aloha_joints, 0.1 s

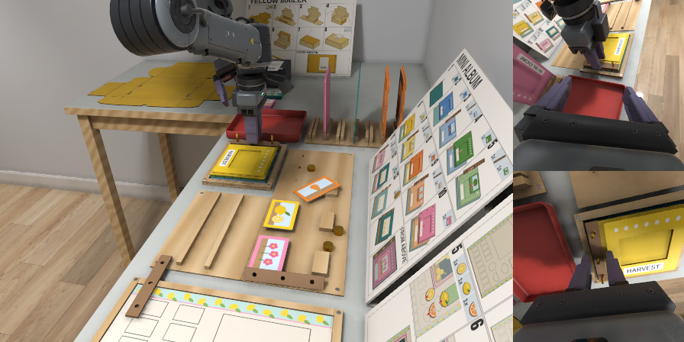R joints 0 13 -39 83 -34 -73 -68, 297 -74 42, -1 -1 -100, -64 -77 1, 29. L joints 16 29 -48 70 -59 8 143, 325 57 107, -14 -82 -55, -82 41 -40, 94. Torso joints 773. Base. Camera -50 -876 463, 34 79 -52, 90 -43 -5
[0.278, 0.511, -0.843, 1.230, -1.031, 0.148, 2.502, 1.00, -0.004, 0.219, -0.686, 1.450, -0.590, -1.273, -1.185, 0.31, 0.773, 0.000, 0.000, 0.000]

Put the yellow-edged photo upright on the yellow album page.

[0.278, 0.510, -0.843, 1.231, -1.031, 0.147, 2.503, 1.00, -0.057, 0.223, -0.613, 1.566, -0.681, -1.345, -1.193, 0.70, 0.773, 0.000, 0.000, 0.000]
